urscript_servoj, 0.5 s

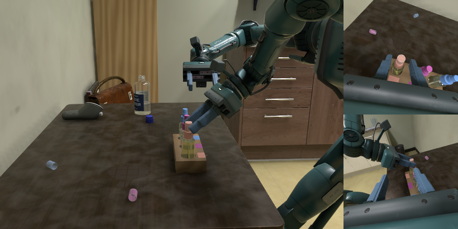R joints 67 82 -82 119 -19 37 -89, 400 -174 907, 23 94 -25, 97 -24 -1, 58. L joints 111 0 -121 112 -131 76 124, 469 -38 842, 78 -2 -62, -4 -100 -1, 40. Torso joints 266. Base. Camera 693 735 1111, -21 -93 -29, -98 22 0
servoj([1.1724, 1.4394, -1.4301, 2.0850, -0.3316, 0.6531, -1.5571]) # right
rq_move(120) # right
servoj([1.9409, -0.0072, -2.1138, 1.9577, -2.2948, 1.3344, 2.1679]) # left
rq_move(162) # left
set_torso([0.266])
set_base([0.000, 0.000, 0.0000])

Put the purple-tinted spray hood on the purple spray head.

servoj([1.1695, 1.4388, -1.4312, 2.0840, -0.3298, 0.6524, -1.5626]) # right
servoj([1.9927, 0.0004, -2.0833, 1.9978, -2.2449, 1.3480, 2.1659]) # left
set_torso([0.267])
set_base([0.000, 0.000, -0.0001])
